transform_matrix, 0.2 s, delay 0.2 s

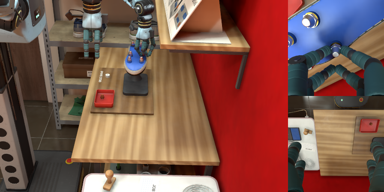R 359 -200 418, 0 0 -100, 0 100 0, 112, tips 19 -66 131, 19 66 131, -19 66 131, -19 -66 131. L 565 114 236, 7 -7 -100, 64 77 -1, 12, tips 19 14 131, 19 -15 131, -19 -7 128, -19 6 128. Base. Camera 495 -1264 940, 4 82 -57, 100 -2 5
right matrix: -1.000 0.000 -0.001 0.359 0.000 1.000 0.002 -0.200 0.001 0.002 -1.000 0.418; gripper: 0.112; thumb: 0.019 -0.066 0.131; index: 0.019 0.066 0.131; middle: -0.019 0.066 0.131; ring: -0.019 -0.066 0.131
left matrix: -0.768 0.637 0.071 0.565 0.633 0.771 -0.069 0.114 -0.099 -0.008 -0.995 0.236; gripper: 0.012; thumb: 0.019 0.014 0.131; index: 0.019 -0.015 0.131; middle: -0.019 -0.007 0.128; ring: -0.019 0.006 0.128
base: 0.000 0.000 0.000

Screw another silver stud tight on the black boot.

right matrix: -1.000 0.000 0.000 0.360 0.000 1.000 0.002 -0.200 0.000 0.002 -1.000 0.418
left matrix: 0.119 0.993 -0.019 0.549 0.988 -0.120 -0.099 0.108 -0.100 -0.007 -0.995 0.236; gripper: 0.000; thumb: 0.019 0.003 0.127; index: 0.019 0.001 0.125; middle: -0.019 -0.002 0.126; ring: -0.019 0.000 0.125
